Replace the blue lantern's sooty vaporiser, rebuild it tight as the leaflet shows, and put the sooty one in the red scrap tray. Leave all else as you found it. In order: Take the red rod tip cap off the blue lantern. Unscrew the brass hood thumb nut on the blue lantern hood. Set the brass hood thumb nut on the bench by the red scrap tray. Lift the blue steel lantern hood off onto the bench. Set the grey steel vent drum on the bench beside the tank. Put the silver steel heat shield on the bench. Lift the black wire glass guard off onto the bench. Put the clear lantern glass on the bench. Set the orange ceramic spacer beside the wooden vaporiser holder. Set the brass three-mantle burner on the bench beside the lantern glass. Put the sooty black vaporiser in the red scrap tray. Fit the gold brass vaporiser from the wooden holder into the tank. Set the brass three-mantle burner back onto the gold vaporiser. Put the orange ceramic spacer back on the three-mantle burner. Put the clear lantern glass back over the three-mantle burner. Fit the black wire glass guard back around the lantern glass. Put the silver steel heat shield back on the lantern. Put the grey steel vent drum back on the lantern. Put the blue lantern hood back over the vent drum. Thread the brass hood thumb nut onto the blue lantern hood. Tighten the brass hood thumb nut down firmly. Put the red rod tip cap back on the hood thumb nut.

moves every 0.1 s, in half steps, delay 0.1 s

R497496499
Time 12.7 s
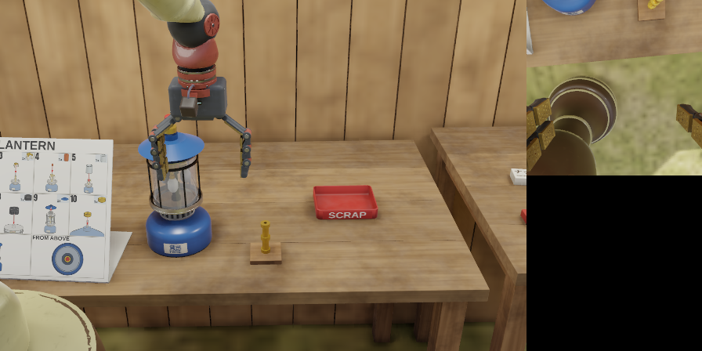C529 R473633494500600499600500497132e424499427

B501496500
B505485500
B510470500
B514457501
R513502500 B517449501
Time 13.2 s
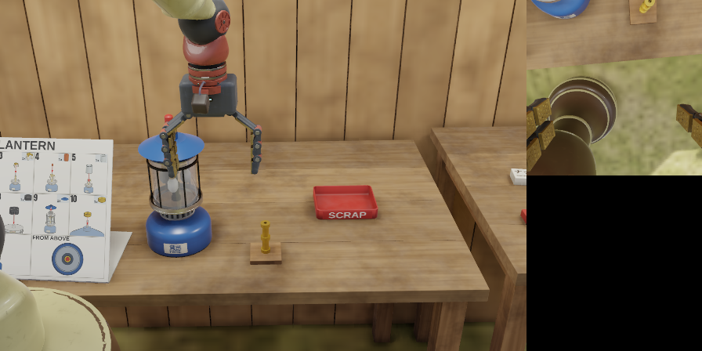C529 R480632496500600499600500497132e431500429

B518446500
B518448500
B515455500
B511467500
B506481500
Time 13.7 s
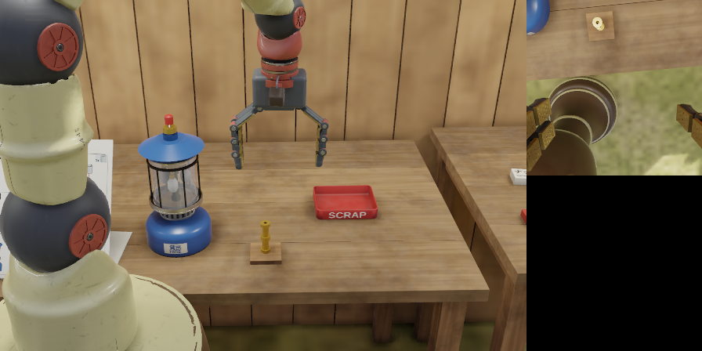C529 R508633505499600499600501497132e457499437

hold
hold
hold
hold
hold
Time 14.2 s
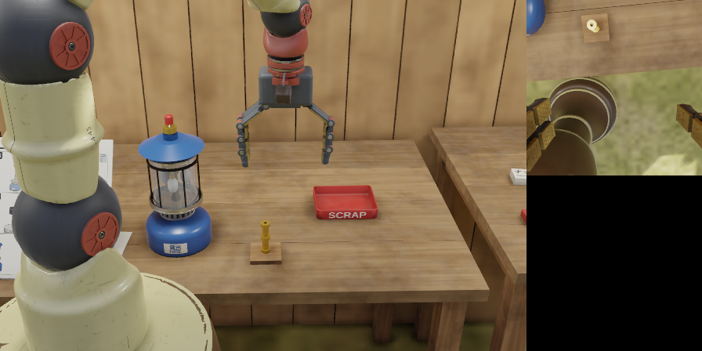C529 R510633505500600499600500497132e462499438

hold
hold
hold
R494476500500500500460
R489454506500500500460
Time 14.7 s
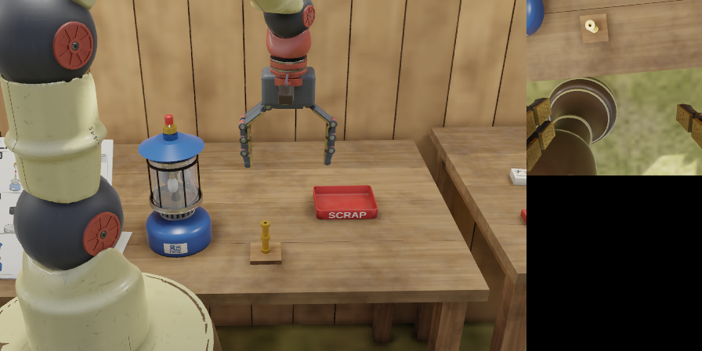C529 R511633505499600499600501497132e462499438

R472434518502502499460
R454428531
R435432544500502500460
R426446554498500501460
R419460558499500503460
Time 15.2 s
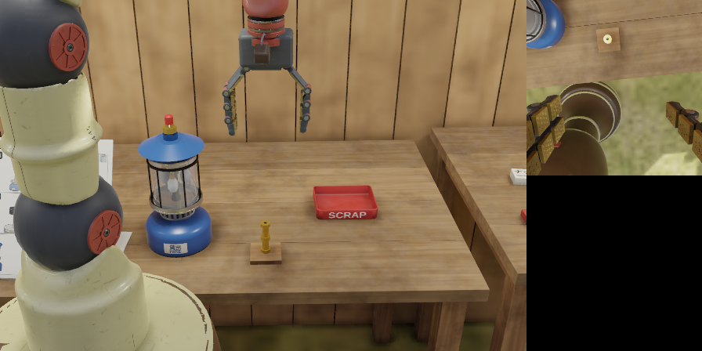C529 R500616513500600500600500495111e455496433

R417468561501502502460
R417476561501502502460
R416480561501500502460
R414484562501500502460
R414488562503500501464
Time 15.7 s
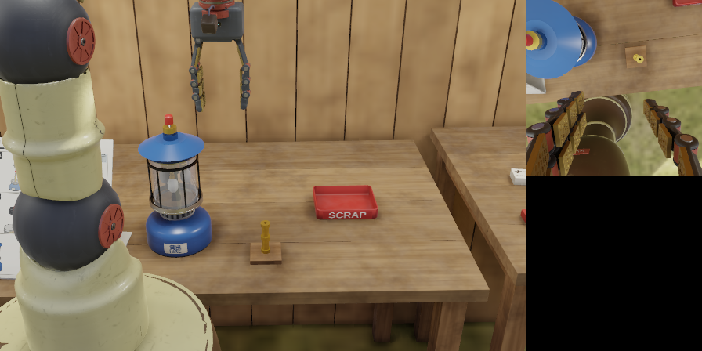C529 R478610530501600499600499495065e450496438

R414490564503502501500
R417492561
R424496554
R436498546
R454498533
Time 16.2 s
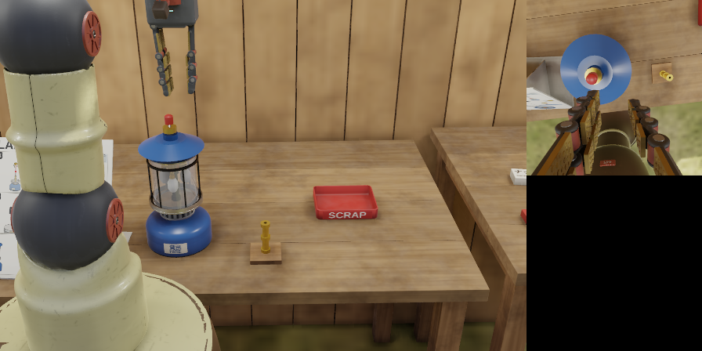C529 R456608546501600499600499494033e446499448

R473496520
R490498508
R498498501
R501498497501502502500
hold
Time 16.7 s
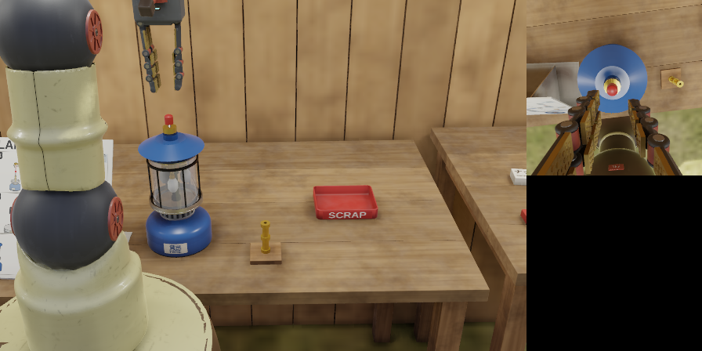C529 R450608550501600500600499493033e444500452

hold
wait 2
R503496497
R505494496
hold
hold
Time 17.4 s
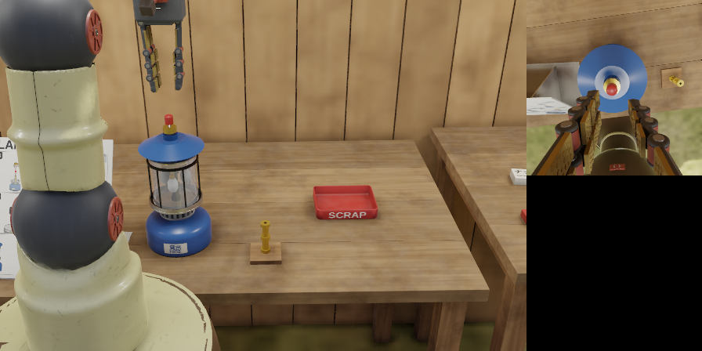C529 R451608550500600500600500493033e444500452

R501496497
hold
R501504497
R499520498
R497540499
R498558501
R497564499
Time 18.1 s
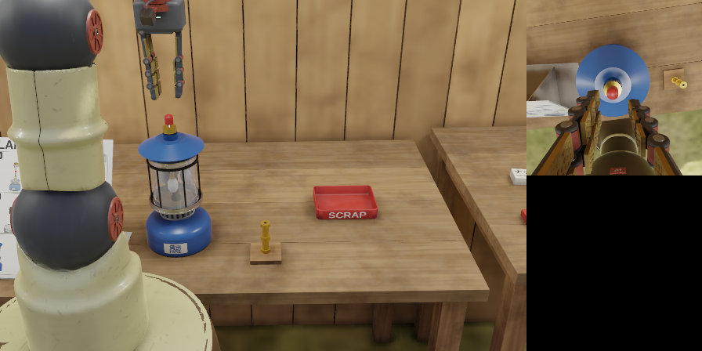C529 R450614551500600500600500493033e444501454

R499556498
R501540497
R501524497
R501512497
hold
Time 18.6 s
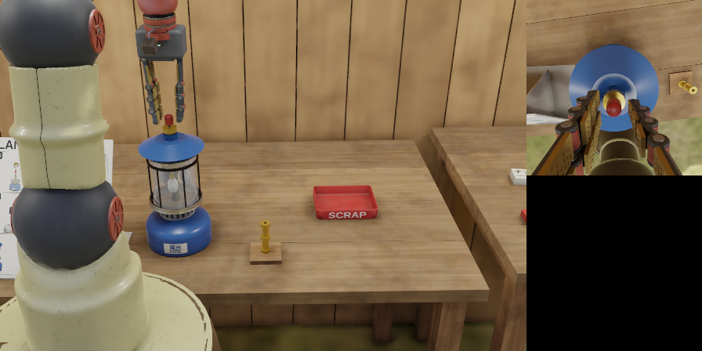C529 R450626551500600500600500493033e444504459

hold
R501498497502500499475
hold
hold
hold
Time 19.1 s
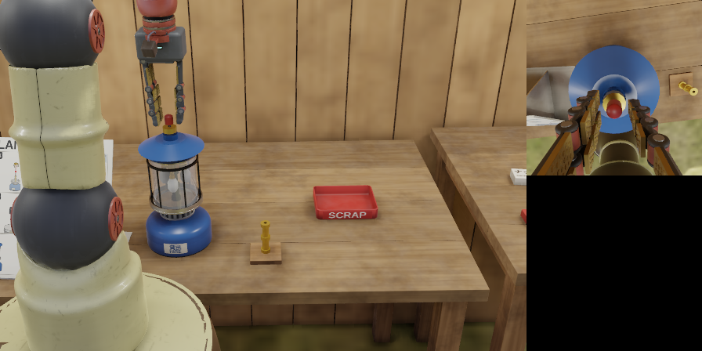C529 R450627551501600500600500493033e444505459

hold
hold
R503496497
hold
hold
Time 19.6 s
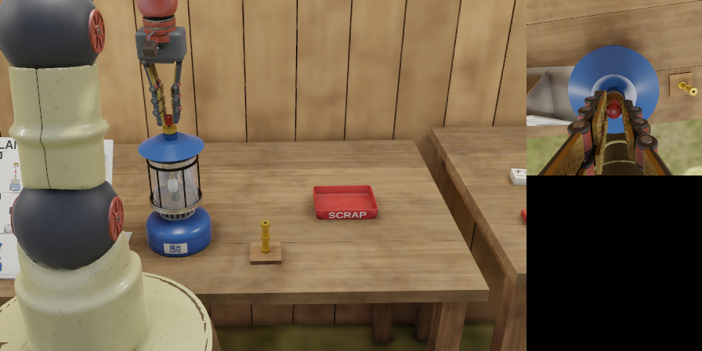C529 R450627551501600500600500493016e444505459

hold
hold
hold
R501490497
R501484497
R501478497
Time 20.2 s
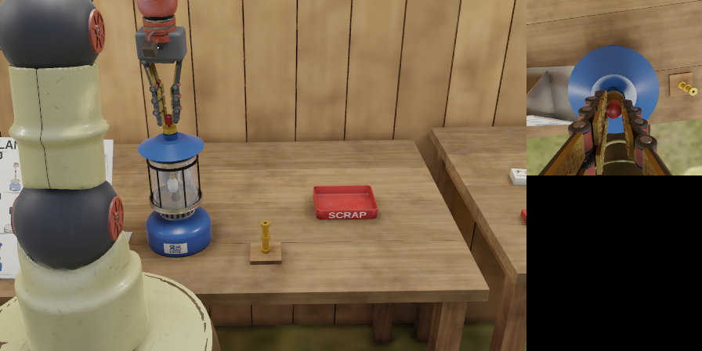C529 R450626551501600500600499493016e444504459

R501480497
R502480499
R502480499
hold
hold
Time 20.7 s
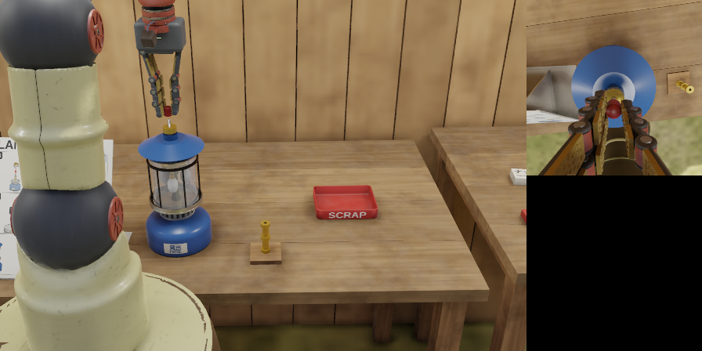C529 R450622551501600500600500493016e444503457

hold
R515488512
R531482529
R552492552
R568512567
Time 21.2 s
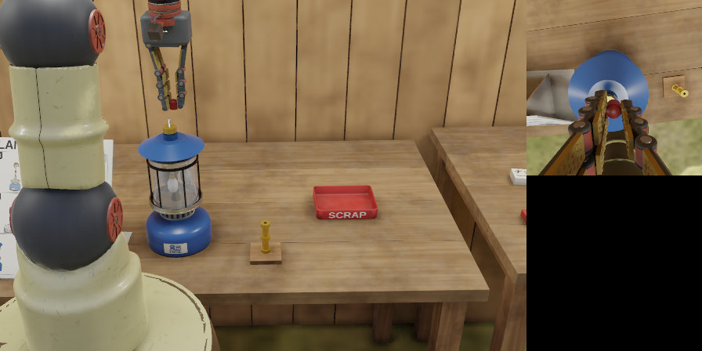C529 R454620555500600500600500493016e445504459

R575530575500500500500
R574544574
R565560564
R557570554
R547584545
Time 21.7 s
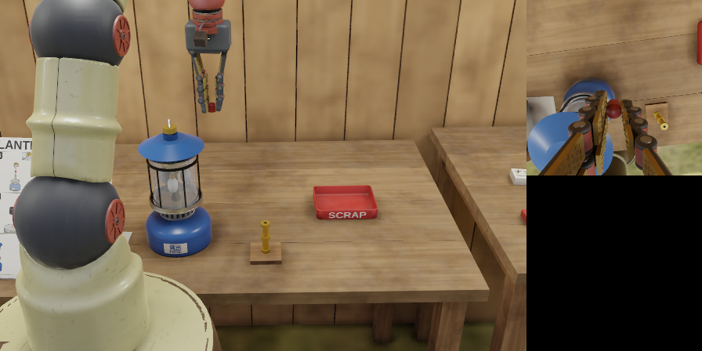C529 R472632575500600499600500493016e454517479

R539594539
R532602531
R526604525
R517606517
R513608512
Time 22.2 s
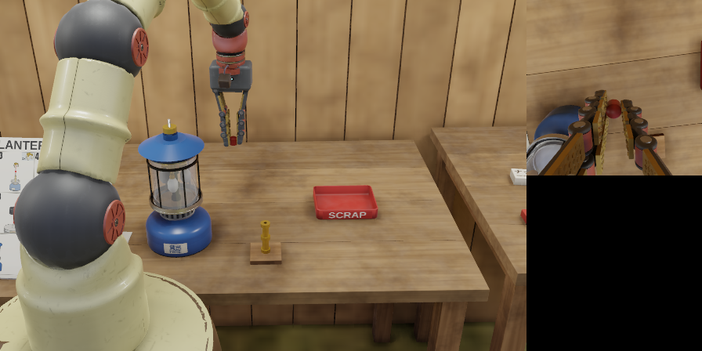C529 R482658585500600499600500493016e461534494

R510610509
R506610506
R503608503
R502600499
R499580498
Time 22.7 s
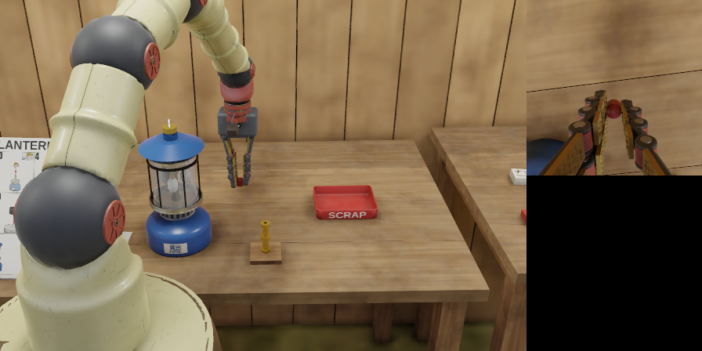C529 R484688587500600499600500493016e464553505

R499560496
R497536497
R497520497502500499517
hold
R499500496
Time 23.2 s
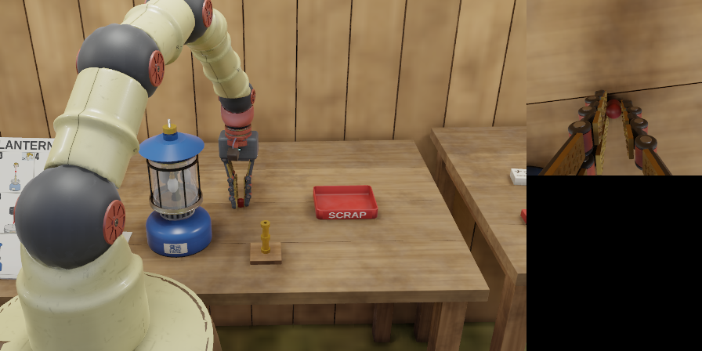C529 R484701587500600500600500493016e465562508

hold
hold
hold
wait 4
R497496499
hold
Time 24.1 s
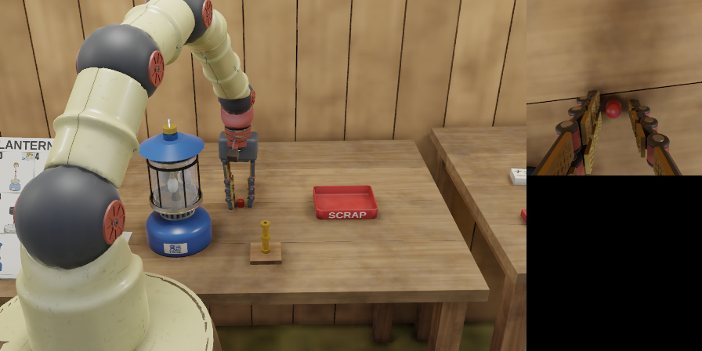C529 R484701587500600500600500493033e465563508

hold
hold
R499474498
R499450498500502500512
R499418498500512500500
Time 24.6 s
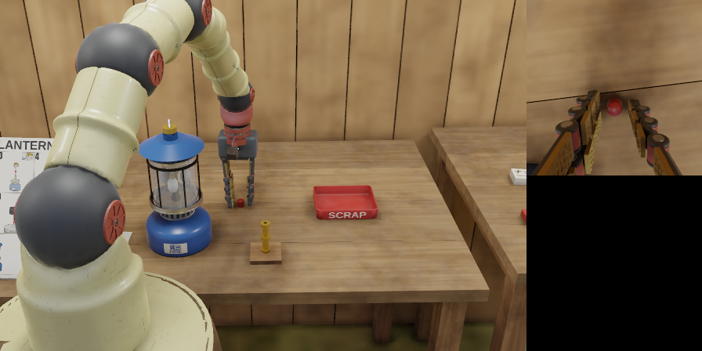C529 R484698587500600500600500493033e465562508

R499400496500524500500
R499388498500532500500
R497388497498532501500
R494388494498532501500
R493388492498532501500
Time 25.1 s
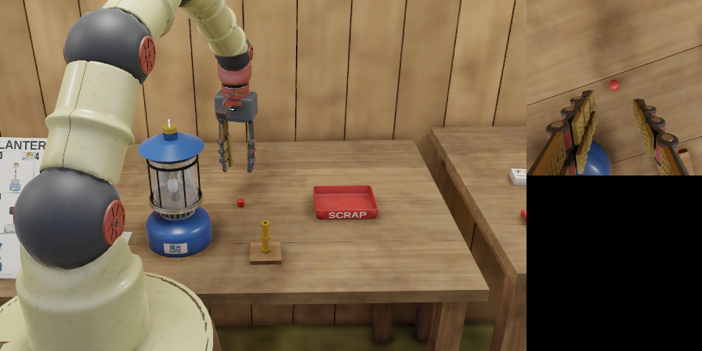C529 R483672587500600500595500469045e463546501

R489388487498532501500
R483390481498532501500
R476392474500532500500
R470396468500532500500
R462402458498532501500
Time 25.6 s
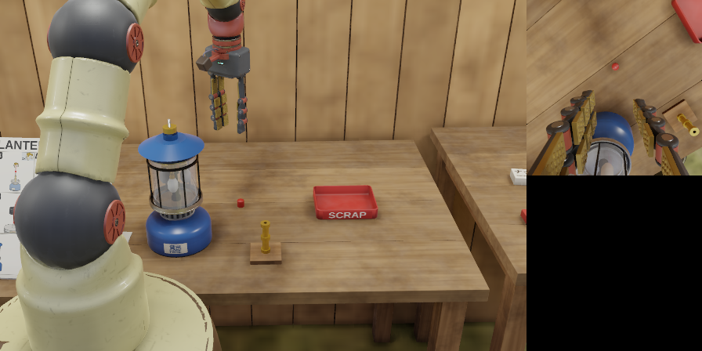C529 R479643582501600501582500443045e459529490

R452412449498532501500
R445426439499532503500
R436440431499532503500
R432458426498532501500
R429472423498532501500
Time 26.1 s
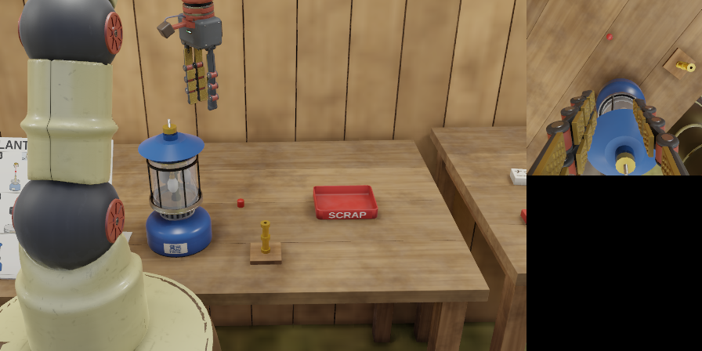C529 R465624567500600501562501421045e452513473

R432486426496532501500
R442494438498532501500
R459500455499532503500
R474500469499530503500
R490498484499518503500
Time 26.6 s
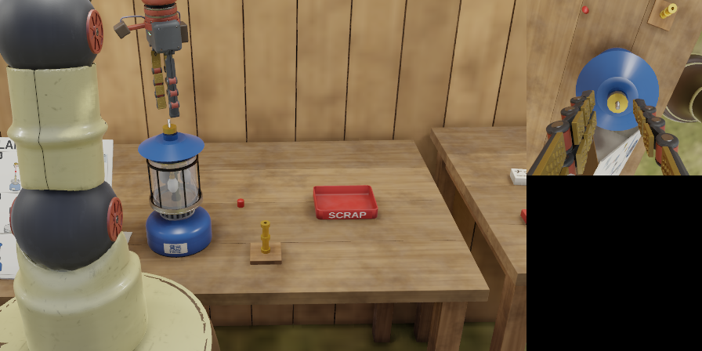C529 R450622552501600501536500407045e445504458

R498496494
hold
hold
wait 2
R503498497
hold
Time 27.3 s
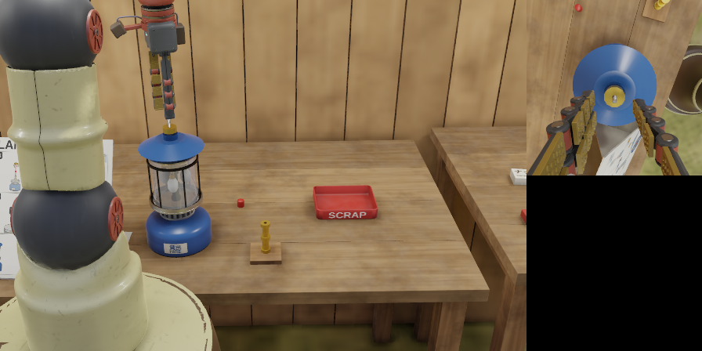C529 R449622551500600500531500405045e444504457

R503498497
hold
hold
R501506497500516500500
R501516497500532500500
R501528497500538500500
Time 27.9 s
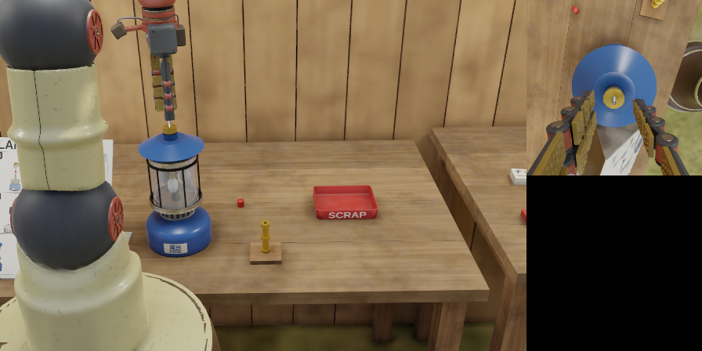C529 R450623551500600500524500403045e444504457

R501532497500538500500
R501528497500538500500
R501520497500536500500
R501514497500536500500
R503510497501534502500
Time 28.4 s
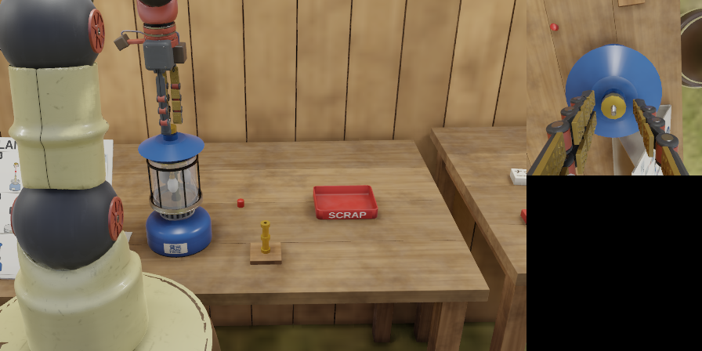C529 R450631551500600499489499401045e444506461

R503502497503522501500
R501498497
hold
R501496497500500500474
hold
hold
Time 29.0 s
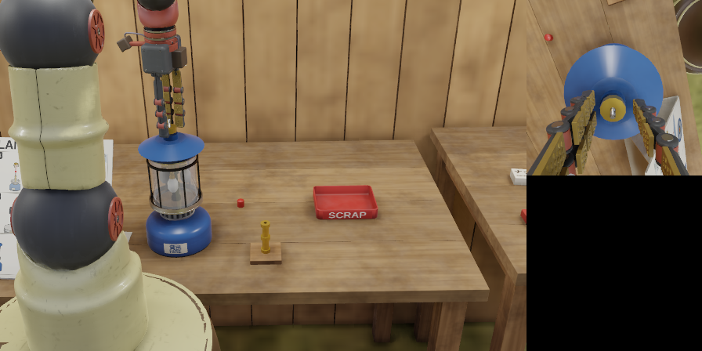C529 R450632551500600500476500403045e444506461

hold
hold
hold
R501498496
hold
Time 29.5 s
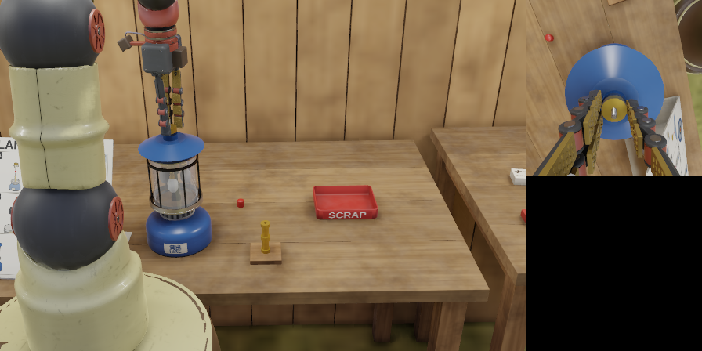C529 R450632551500600500476500403029e444506461

hold
hold
R501498497500456500500
R501498497499414498500
R501498497499398498500
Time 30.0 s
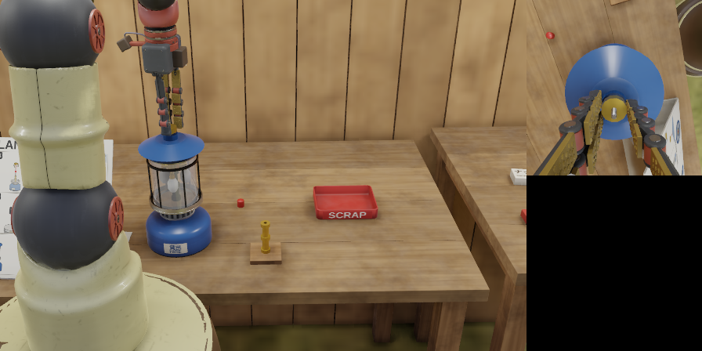C529 R450632551500600500487500401028e444506461

R501498497500396500500
R501498497500396500500
R501498497500396500500
R501498497499396498500
R501498497499396498500
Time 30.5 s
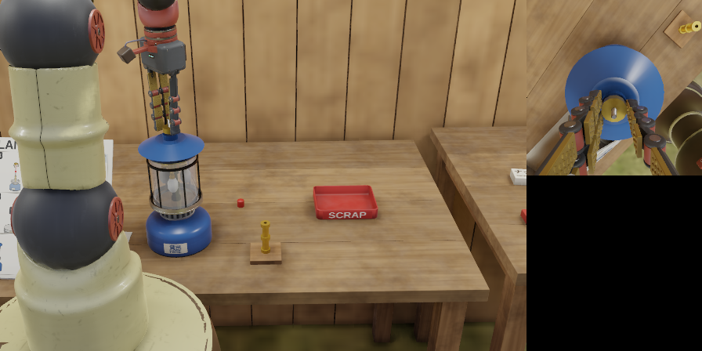C529 R450632551500600500574500432028e444507461

R501498497499396498500
R501498497499394498500
R501498497499394498500
R501498497499396498500
R501498497499396498500
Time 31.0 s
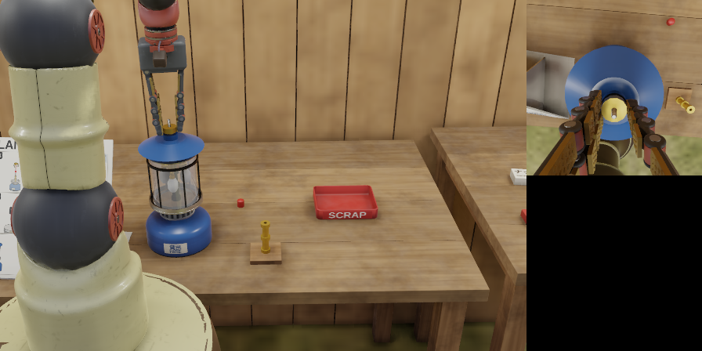C529 R450632551500600500597500523028e445507461

R501498497501396497500
R501498497502396499500
R501498497502396499500
R501498497502396499500
R501498497502396499500
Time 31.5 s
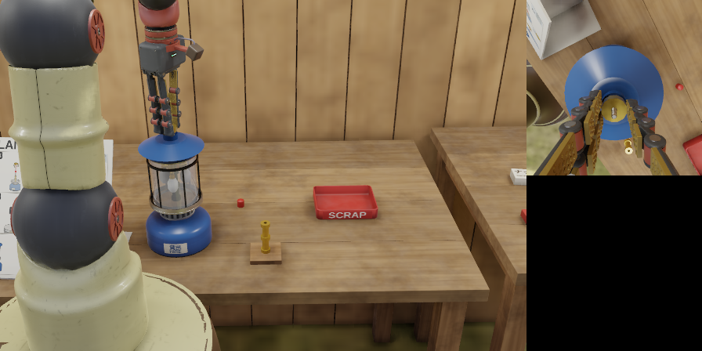C529 R450632551500600500537500593028e445507461

R501496497502396499500
R501496497502396499500
R501496497502396499500
R501496497502396499500
R501494497502396499500
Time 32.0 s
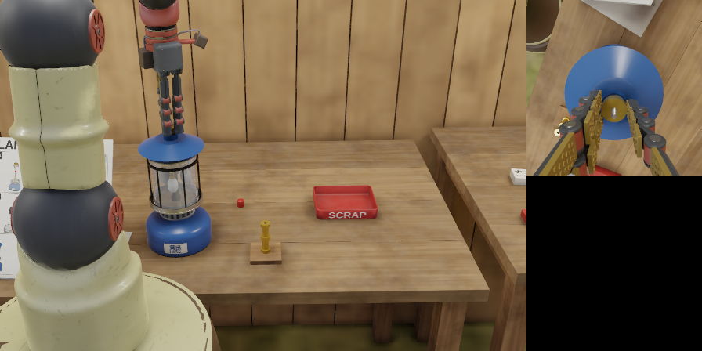C529 R450632551499600500445500583028e445507461

R501494497502404499500
R501494497502438499500
hold
Re499498515
R501494497500500500500
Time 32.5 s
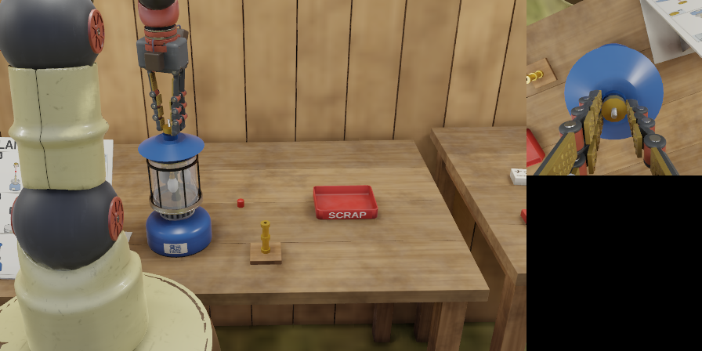C529 R450632551500600500405500532028e444507461

hold
R501494497500500500514
R501494497500500500509
hold
hold
hold
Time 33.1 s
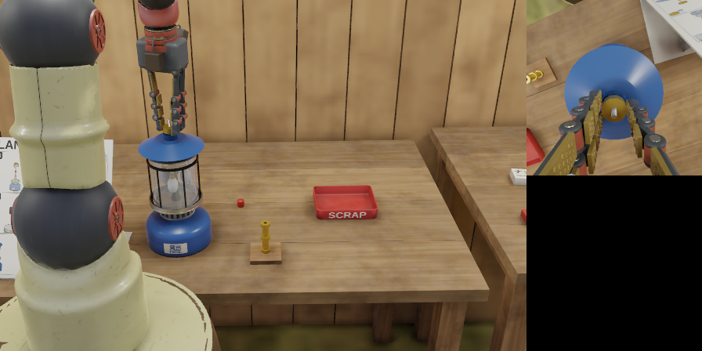C529 R450631551500600500405500532030e444506461

hold
R501500497500508500500
R501498497500546500500
R501498497500586500500
R501496497501606502500
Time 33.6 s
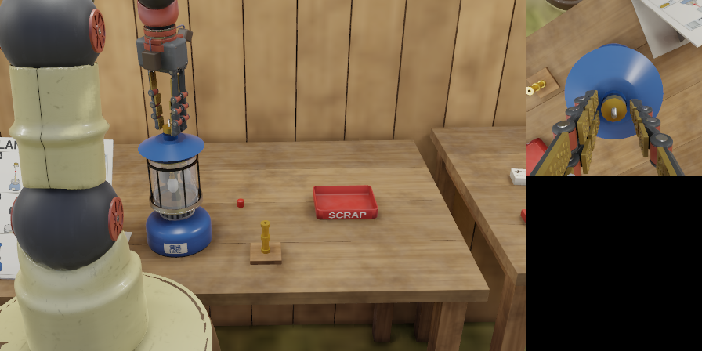C529 R450631551500600500415500552037e444506461

R501498497501610502500
R504498499500612500500
R502498499500612500500
R501496497500610500500
R501496497501610502500
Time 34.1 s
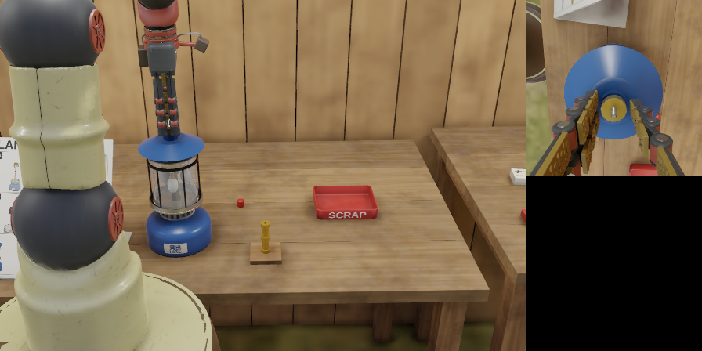C529 R450632551500600500501500600037e444506461

R503498497501612502500
R503498497500612500500
R501496497500610500500
R501496497501610502500
R501498497501610502500
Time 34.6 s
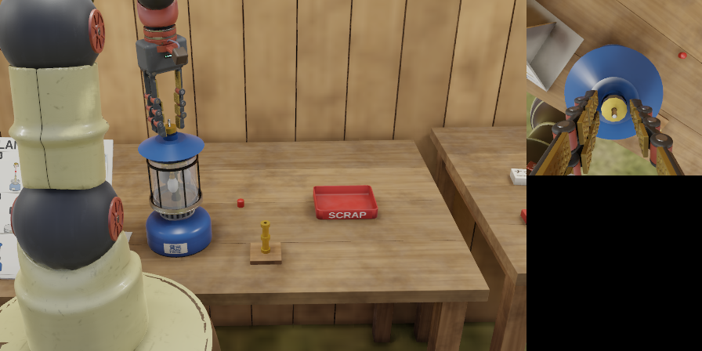C529 R450631551500600500586499551037e444506461

R503498497500610500500
R501496497500610500500
R501496497501612502500
R501496497501612502500
R501496497501610502500
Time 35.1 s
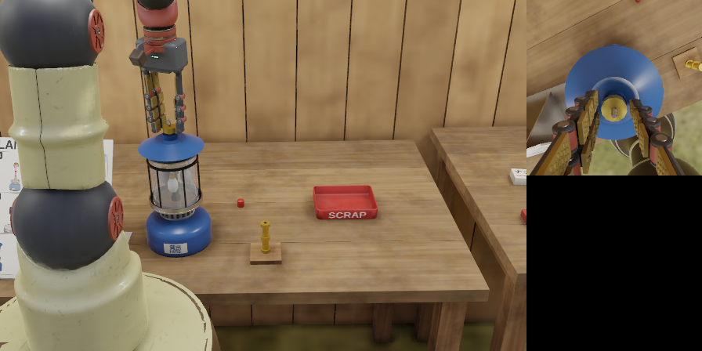C529 R450632551500600500588500453037e444506461

R501498497501610502500
R501498497500612500500
R501496497498612501500
R501496497501610502500
R501498497501610502500
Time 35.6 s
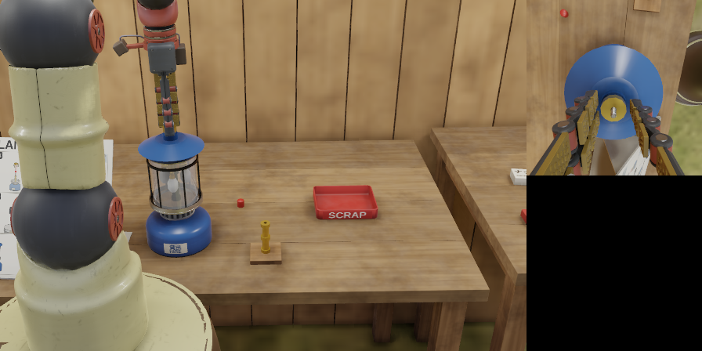C529 R450632551500600499505499400037e444507461

R501498497500610500500
R501496497500610500500
R501498497500610500500
R501498497501612502500
R501498497501604502500
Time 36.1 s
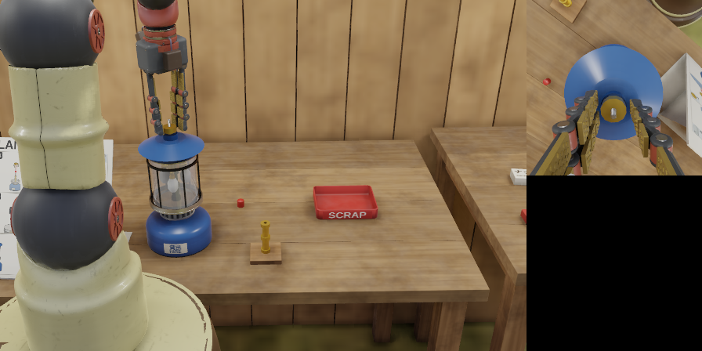C529 R450632551500600499417500444037e444507461

R501496497500564500500
R501496497500524500500
hold
R501498497500500500482
hold
hold
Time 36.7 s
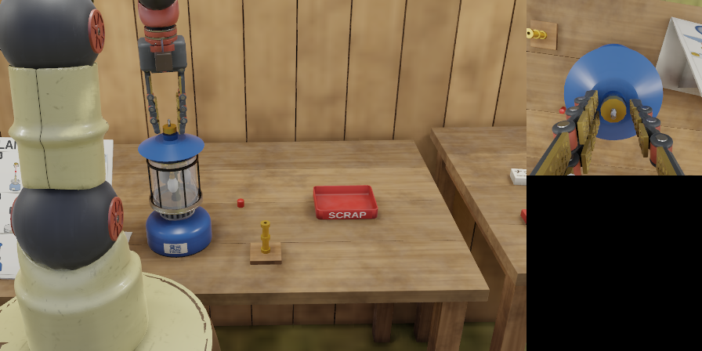C529 R449632551500600499402500481037e445507461

hold
hold
hold
hold
hold
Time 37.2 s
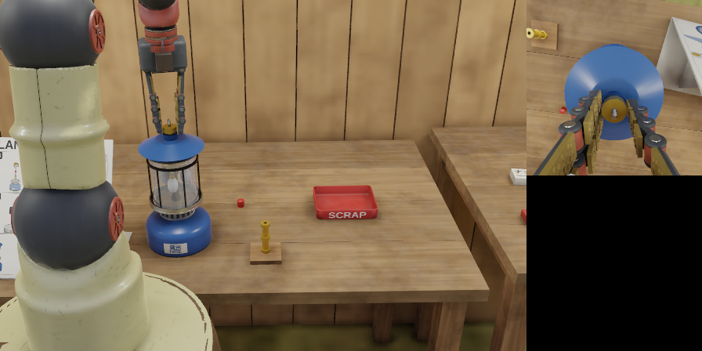C529 R450632551500600499402500480029e444507461

R499496498500492500500
R499496498500454500500
R501496497502412499500
R501496497502392499500
R501496497500390500500
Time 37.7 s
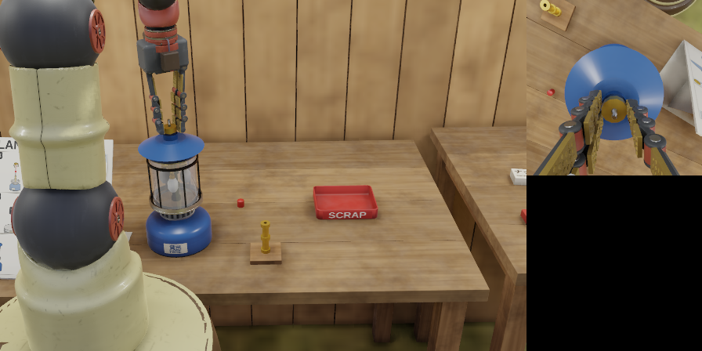C529 R450632551500600500419500441028e444507461

R499496498500390500500
R501496496502388499500
R501496496502388499500
R501496496500390500500
R501496496500390500500
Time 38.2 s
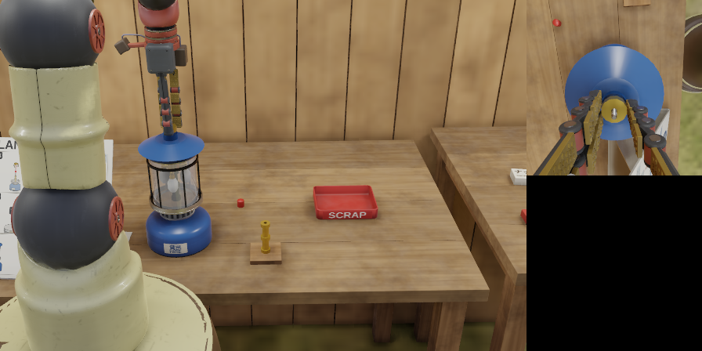C529 R450632551500600500509500400028e444507461

R501496496500388500500
R501496496500388500500
R501496496500390500500
R501496496499390498500
R501496496499390498500
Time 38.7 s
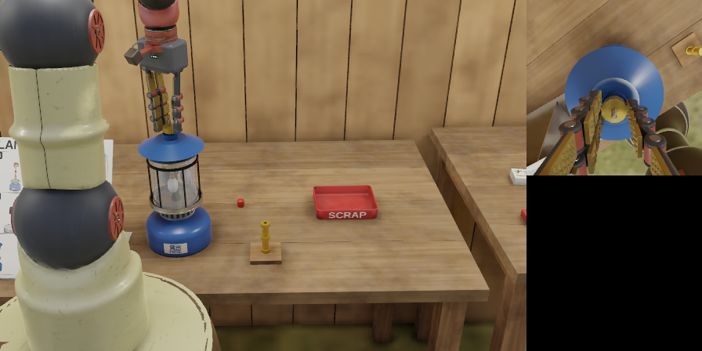C529 R450632551500600500590500456028e444507461

R501496496499388498500
R501496497499388498500
R501496497499390498500
R503496497500390500500
R503496497500388500500
